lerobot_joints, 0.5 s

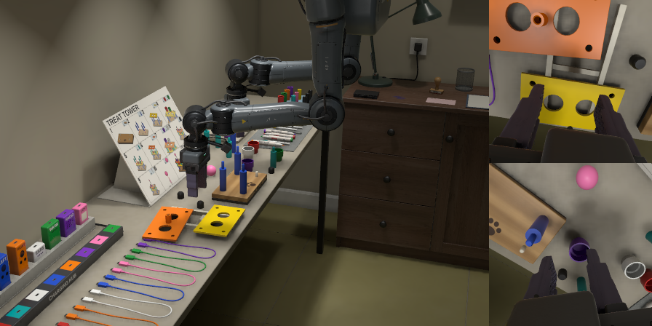R joints -1 0 -28 97 -2 -96 -18, 378 -58 159, 0 0 -100, 75 -66 0, 36. L joints -10 -2 12 99 6 -89 -18, 363 327 115, 0 0 -100, 2 -100 0, 58. Torso joints 638. Base. Camera -352 2002 926, 30 -88 -37, -95 -32 0
{"right_j1.pos": -1.4, "right_j2.pos": 0.3, "right_j3.pos": -28.2, "right_j4.pos": 97.3, "right_j5.pos": -2.3, "right_j6.pos": -95.7, "right_j7.pos": -17.9, "right_grip.pos": 38, "left_j1.pos": -9.7, "left_j2.pos": -2.3, "left_j3.pos": 12.5, "left_j4.pos": 98.9, "left_j5.pos": 6.4, "left_j6.pos": -88.8, "left_j7.pos": -18.2, "left_grip.pos": 62, "t1.pos": 638.3, "forward.pos": 0.0, "left.pos": 0.0, "turn_left.pos": 0.0}

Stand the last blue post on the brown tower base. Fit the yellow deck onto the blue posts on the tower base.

{"right_j1.pos": 0.0, "right_j2.pos": -0.7, "right_j3.pos": -7.9, "right_j4.pos": 92.9, "right_j5.pos": -10.6, "right_j6.pos": -92.9, "right_j7.pos": -36.4, "right_grip.pos": 43, "left_j1.pos": -18.4, "left_j2.pos": -6.0, "left_j3.pos": 14.2, "left_j4.pos": 99.0, "left_j5.pos": 5.5, "left_j6.pos": -79.6, "left_j7.pos": -19.1, "left_grip.pos": 51, "t1.pos": 638.4, "forward.pos": 0.0, "left.pos": -0.3, "turn_left.pos": 0.0}
